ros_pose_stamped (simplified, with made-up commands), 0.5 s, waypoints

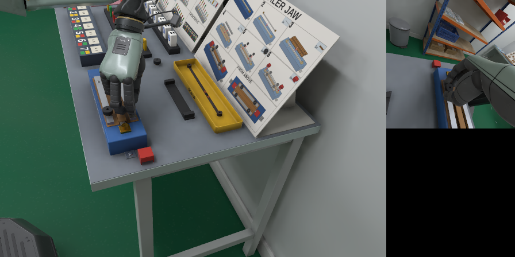R 584 -111 876, 0 0 -100, -70 -72 0, 22, tips 19 36 148, 31 77 150, 8 77 150, -13 52 68. Base. Camera 375 -690 1361, 42 61 -68, 86 -51 7
pose: {position: {x: 0.5842, y: -0.1113, z: 0.8765}, orientation: {x: 0.927, y: -0.375, z: 0.001, w: 0.000}}
gripper: {position: 0.0222}
thumb: {thumb_x: 0.0192, thumb_y: 0.0358, thumb_z: 0.1480}
index: {index_x: 0.0312, index_y: 0.0769, index_z: 0.1497}
middle: {middle_x: 0.0077, middle_y: 0.0775, middle_z: 0.1496}
ring: {ring_x: -0.0134, ring_y: 0.0521, ring_z: 0.0675}
base: {forward: 0.0000, left: 0.0000, turn_left: 0.000}

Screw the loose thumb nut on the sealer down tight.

pose: {position: {x: 0.5827, y: -0.1102, z: 0.8755}, orientation: {x: 1.000, y: -0.007, z: 0.000, w: 0.002}}
gripper: {position: 0.0258}
thumb: {thumb_x: 0.0192, thumb_y: 0.0337, thumb_z: 0.1480}
index: {index_x: 0.0312, index_y: 0.0784, index_z: 0.1496}
middle: {middle_x: 0.0077, middle_y: 0.0789, middle_z: 0.1497}
ring: {ring_x: -0.0133, ring_y: 0.0492, ring_z: 0.0776}
base: {forward: 0.0001, left: 0.0000, turn_left: 0.000}
